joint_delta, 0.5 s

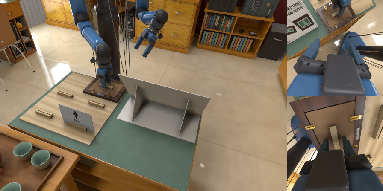R joints -14 7 79 0 -86 -37, 462 -118 53, 0 0 -100, 79 -62 0, 46. L joints 3 -6 117 34 -103 -70, 415 108 222, 11 -55 -83, -98 -20 0, 94. Torso joints 787. Base. Camera 1388 -208 772, -70 26 -66, 30 95 5

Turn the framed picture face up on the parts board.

R500506465500528500460 B500500500
